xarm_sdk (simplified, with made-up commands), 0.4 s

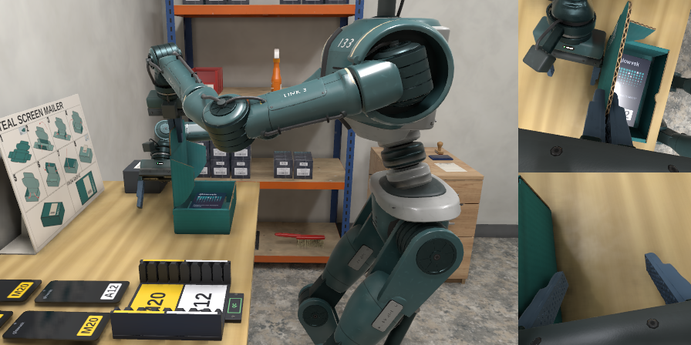R 575 -81 813, 0 61 -79, 100 0 0, 90. L 511 -67 1000, -1 -33 -94, -100 0 1, 2. Base. Camera 275 1017 1252, 3 -95 -30, -100 -3 0
right.set_servo_cartesian([575.1, -80.7, 812.9, -179.9, -37.8, 90.1])
right.set_gripper_position(692)
left.set_servo_cartesian([510.5, -67.4, 1000.1, 179.4, -19.3, -89.8])
left.set_gripper_position(17)
base.move(0.0, 0.0, 0.0)

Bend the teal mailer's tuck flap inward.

right.set_servo_cartesian([575.0, -80.8, 812.9, -179.9, -37.8, 90.1])
left.set_servo_cartesian([503.2, -67.7, 999.2, 195.8, -18.2, -95.1])
left.set_gripper_position(0)
base.move(-0.2, -0.2, 0.0)
